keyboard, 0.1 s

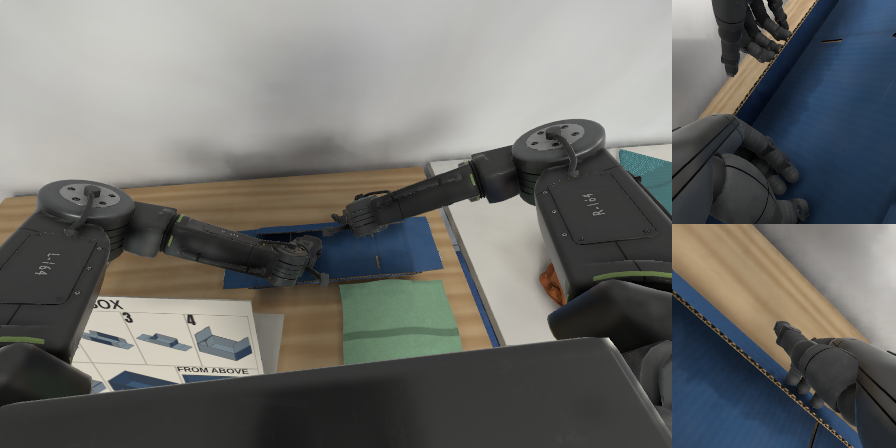R 39 600 351, 1 99 -14, -10 14 99, 0, tips 54 80 67, 19 68 89, 4 73 93, -11 67 89, -27 87 86. L -59 634 290, 0 100 0, -29 0 -96, 14, tips 13 -27 105, 18 -53 106, 3 -52 105, -10 -53 102, -24 -54 92. Base. Head -6 57. Camera 649, 0 84 54, 100 0 0

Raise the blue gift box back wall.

R> f1 s1 L> z6 middle 1 0 0
